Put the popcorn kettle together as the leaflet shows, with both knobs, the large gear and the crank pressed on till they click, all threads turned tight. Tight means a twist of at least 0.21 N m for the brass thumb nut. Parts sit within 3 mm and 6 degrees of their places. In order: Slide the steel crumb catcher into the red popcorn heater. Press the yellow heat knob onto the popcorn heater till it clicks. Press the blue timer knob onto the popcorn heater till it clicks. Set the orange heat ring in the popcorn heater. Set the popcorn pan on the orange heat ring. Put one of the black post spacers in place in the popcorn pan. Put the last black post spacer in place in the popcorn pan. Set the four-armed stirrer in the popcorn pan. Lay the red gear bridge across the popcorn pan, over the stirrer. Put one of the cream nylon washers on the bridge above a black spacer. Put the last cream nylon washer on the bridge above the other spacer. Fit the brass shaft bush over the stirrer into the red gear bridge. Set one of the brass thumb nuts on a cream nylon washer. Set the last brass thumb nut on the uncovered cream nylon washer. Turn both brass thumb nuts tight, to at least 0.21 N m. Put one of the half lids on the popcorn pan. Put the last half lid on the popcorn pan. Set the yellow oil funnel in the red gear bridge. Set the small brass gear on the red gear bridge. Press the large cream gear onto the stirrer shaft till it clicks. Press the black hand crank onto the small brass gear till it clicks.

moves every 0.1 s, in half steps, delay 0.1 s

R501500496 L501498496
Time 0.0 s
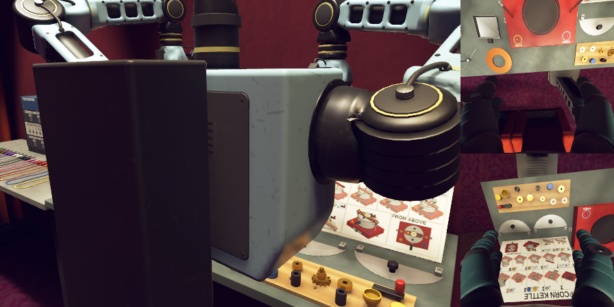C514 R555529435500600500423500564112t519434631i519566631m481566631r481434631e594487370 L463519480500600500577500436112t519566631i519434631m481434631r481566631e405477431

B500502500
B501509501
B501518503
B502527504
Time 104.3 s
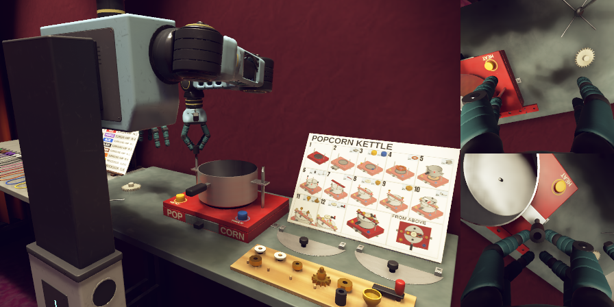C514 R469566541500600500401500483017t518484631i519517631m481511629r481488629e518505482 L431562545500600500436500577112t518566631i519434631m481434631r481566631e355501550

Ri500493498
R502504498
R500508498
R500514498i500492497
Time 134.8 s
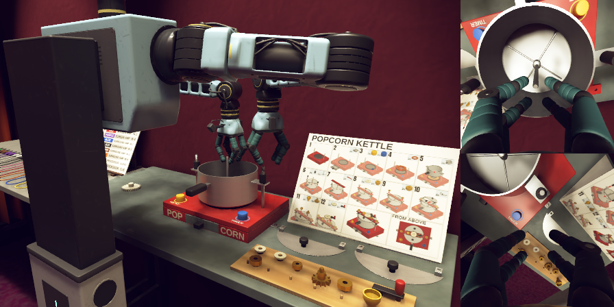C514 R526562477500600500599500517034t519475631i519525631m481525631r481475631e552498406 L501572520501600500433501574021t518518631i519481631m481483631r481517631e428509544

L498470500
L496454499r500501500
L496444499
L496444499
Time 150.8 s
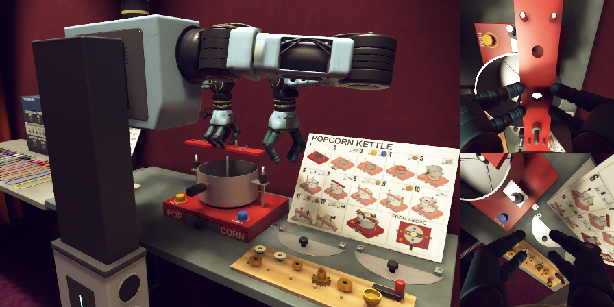C514 R538562481500600500599500517034t519475631i519525631m481525631r481475631e564498410 L495566526500600501557499582030t519523609i519477610m481477610r481523610e426503557

L518514426
L510526451
L503524472
L500514488
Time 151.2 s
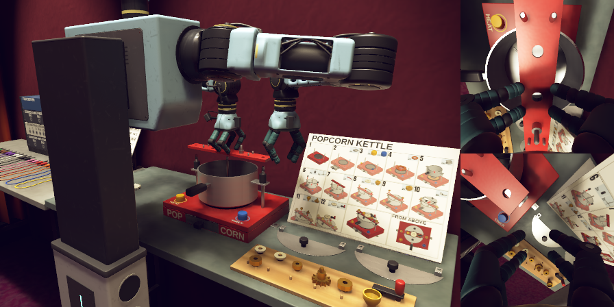C514 R538562481500600500599500517034t519475631i519525631m481525631r481475631e564498410 L498569516499600501558499582030t519523610i519477610m481477610r481523610e432505554

hold
hold
hold
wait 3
L494498501
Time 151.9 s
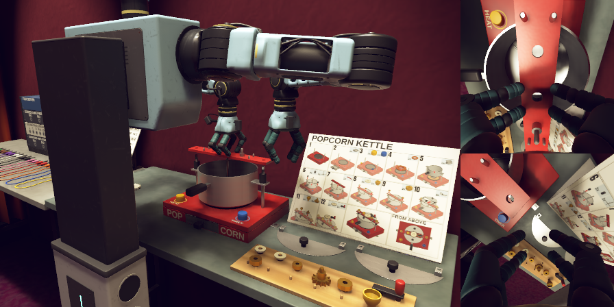C514 R538562481500600500599500517034t519475631i519525631m481525631r481475631e564498410 L498570516500600501558499582030t519523609i519477610m481477610r481523610e433506554

hold
hold
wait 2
L498496500498500500500
L496496499
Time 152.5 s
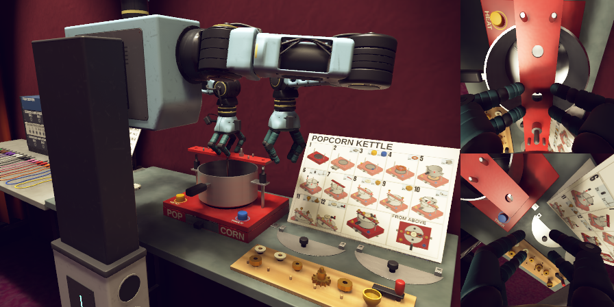C514 R538562481500600500599500517034t519475631i519525631m481525631r481475631e564498410 L498570516500600501558499582030t519523609i519477610m481477610r481523610e432506554

L496498499496500497500
L496504499
L496508499
L496510499500500500500
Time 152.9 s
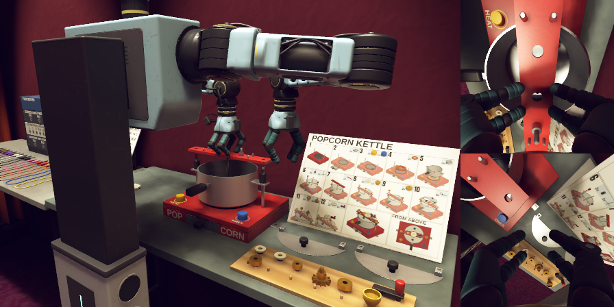C514 R538562481500600500599500517034t519475631i519525631m481525631r481475631e564498410 L498570516501600499558500582030t519523610i519477610m481477610r481523610e432506554

L498510498
L498510498
L498510498
L496512499
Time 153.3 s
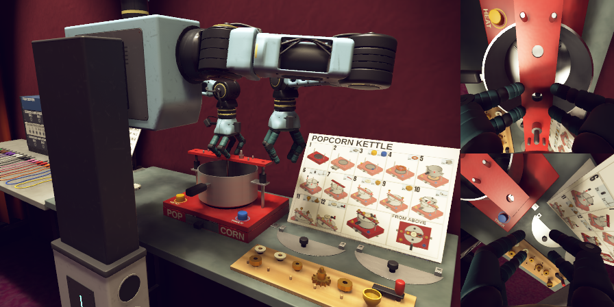C514 R538562481500600500599500517034t519475631i519525631m481525631r481475631e564498410 L498572516500600499558500582030t519523609i519477610m481477610r481523610e432507554

L496512499
L496510499
L498506500
hold
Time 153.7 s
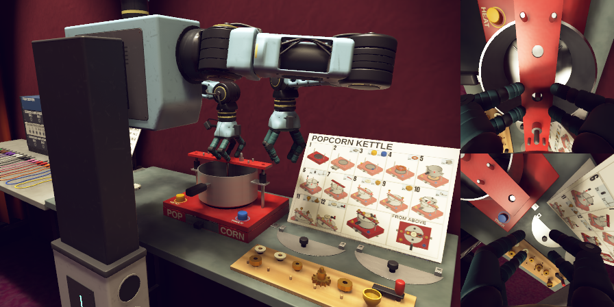C514 R538562481500600500599500517034t519475631i519525631m481525631r481475631e564498410 L498574516500600499558500582030t519523609i519477610m481477610r481523610e432508553

L496500499
hold
L496498499
hold
L498500500
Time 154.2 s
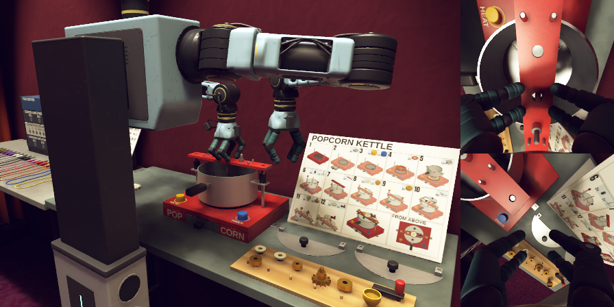C514 R538562481500600500599500517034t519475631i519525631m481525631r481475631e564498410 L498575516500600499558500582030t519523609i519477610m481477610r481523610e432508553

L498508500
L496518499
L496524499
L496524499
L498516500
